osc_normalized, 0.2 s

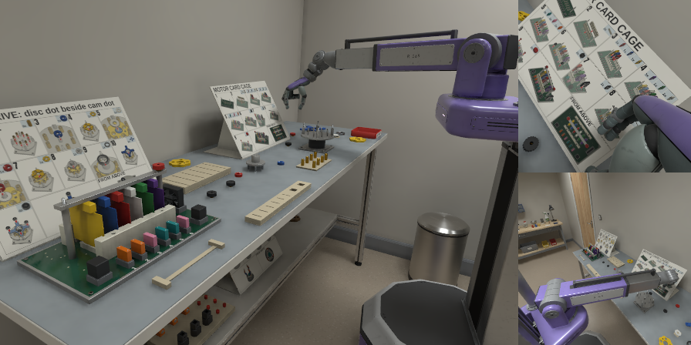R 699 -315 166, 0 0 -100, 99 13 0, 42, tips 15 19 122, 23 76 123, 6 76 123, -9 32 79, -18 32 70. Base. Camera 340 1293 394, 29 -90 -32, -95 -31 2

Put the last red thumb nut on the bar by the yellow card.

[0.062, -0.323, -0.023, 0.008, 0.001, 0.117, 0.09, 0.000, 0.000, 0.000, 0.000, 0.000, 0.000, 0.000, 0.000, 0.000, 0.000, 0.000, 0.000, 0.000, 0.000, 0.000, 0.000, 0.000, 0.000]
